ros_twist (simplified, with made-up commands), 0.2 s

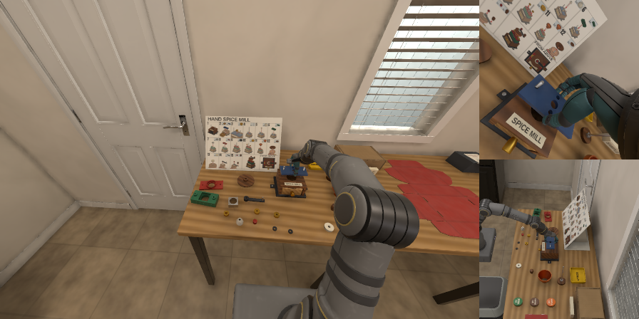R 595 -54 125, 0 1 -100, 100 0 0, 50, tips 13 8 105, 20 71 105, 5 70 105. Base. Camera 26 164 630, 78 5 -63, 6 -100 0

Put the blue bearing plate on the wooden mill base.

twist: {linear: {x: 0.001, y: 0.000, z: -0.028}, angular: {x: 0.00, y: 0.00, z: 0.00}}
gripper: {position: 0.035}
thumb: {thumb_x: 0.000, thumb_y: 0.000, thumb_z: 0.000}
index: {index_x: 0.000, index_y: 0.000, index_z: 0.000}
middle: {middle_x: 0.000, middle_y: 0.000, middle_z: 0.000}
cmd_vel: {linear: {x: 0.000, y: 0.000}, angular: {z: 0.00}}
